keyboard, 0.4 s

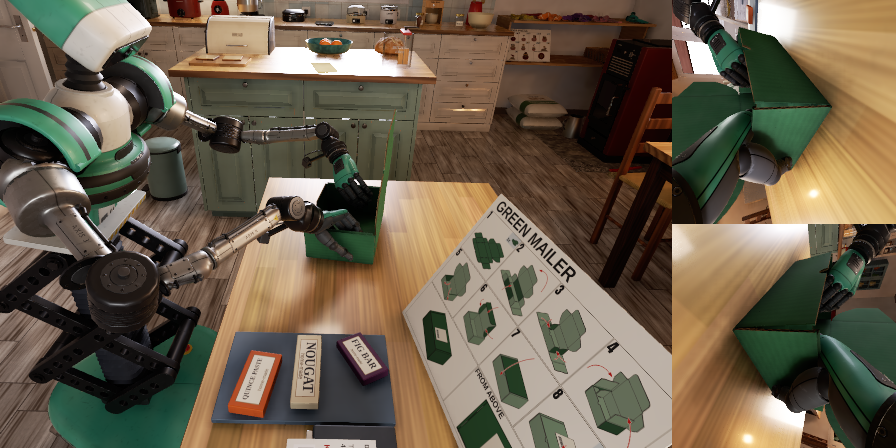R 46 573 809, 65 74 -14, 19 1 98, 4, tips 15 33 124, 22 51 125, 5 52 124, -12 51 122, -28 51 109. L 86 570 1044, 67 74 -11, 17 0 99, 4, tips 13 -41 123, 20 -59 124, 5 -60 125, -13 -61 121, -27 -60 109. Base. Camera 1400, 1 52 85, 100 -3 0

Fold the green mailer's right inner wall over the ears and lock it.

R> d2 x4 L> d2 x4
